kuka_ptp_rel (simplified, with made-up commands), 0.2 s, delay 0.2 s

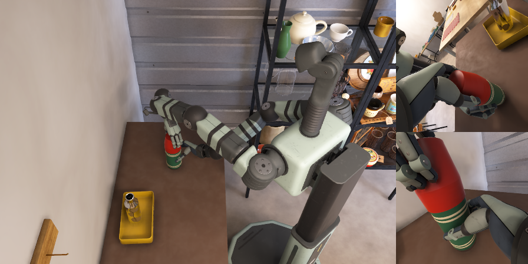R joints 63 -10 64 66 -19 49 -19, 525 244 73, 31 86 -41, 94 -34 1, 65, tips 13 -1 106, 17 78 107, 3 75 106, -11 73 103. L joints 105 6 -2 42 -54 -104 -143, 525 253 175, 0 -1 -100, 97 -22 0, 62, tips 17 -2 105, 17 -77 106, 3 -77 105, -11 -72 103. Torso joints 788. Base. Camera -346 823 1425, 51 -42 -76, -64 -77 0

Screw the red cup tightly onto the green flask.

R: PTP_REL {A1 0.19, A2 0.15, A3 0.15, A4 0.35, A5 0.13, A6 0.15, A7 -0.02}
R: GRIP(52.0)
R: SET_thumb({thumb_x 0.0, thumb_y -22.3, thumb_z -0.1})
R: SET_index({index_x 0.0, index_y 6.6, index_z -0.9})
R: SET_middle({middle_x 0.0, middle_y 12.8, middle_z 1.0})
R: SET_ring({ring_x -0.2, ring_y 5.4, ring_z 0.1})
L: PTP_REL {A1 0.13, A2 -0.28, A3 -0.63, A4 0.20, A5 -1.11, A6 0.27, A7 0.00}
L: GRIP(49.2)
L: SET_thumb({thumb_x 7.7, thumb_y 16.1, thumb_z 0.0})
L: SET_index({index_x 0.0, index_y -10.1, index_z -1.0})
L: SET_middle({middle_x -0.3, middle_y -6.9, middle_z 0.1})
L: SET_ring({ring_x -1.6, ring_y -0.5, ring_z 0.0})
